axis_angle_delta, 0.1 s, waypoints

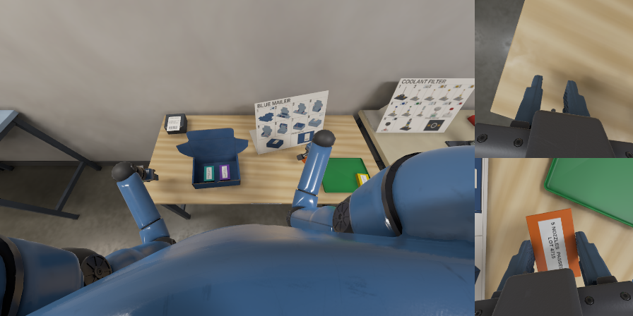R 425 -470 118, 12 -28 -95, -92 -38 0, 56. L 477 357 78, 29 1 -96, 2 -100 0, 30. Base. Head -10 60. Camera 96 -12 826, 49 -9 -87, -18 -98 0

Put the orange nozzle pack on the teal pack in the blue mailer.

right position: 0.3 3.0 0.2; rotation: -0.03 -0.01 1.00 3.4; gripper: 4.6
left position: -0.1 0.0 0.0; rotation: 0.59 -0.61 -0.52 0.3
base: 0.0 -0.1 0.0
head: 0.1 0.0
